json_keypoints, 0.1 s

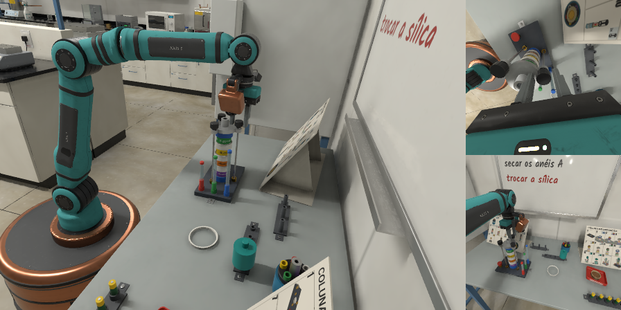R 747 -3 250, 0 0 -100, 98 -20 0, 36. Camera 855 -831 588, -12 87 -49, 98 18 7
{"arm": {"points": [747.1, -3.3, 370.0, 719.1, 2.5, 250.1, 774.4, -8.9, 249.9]}}

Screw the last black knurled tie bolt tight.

{"arm": {"points": [746.2, -3.0, 369.7, 720.3, -12.8, 249.6, 773.2, 6.8, 249.8]}}
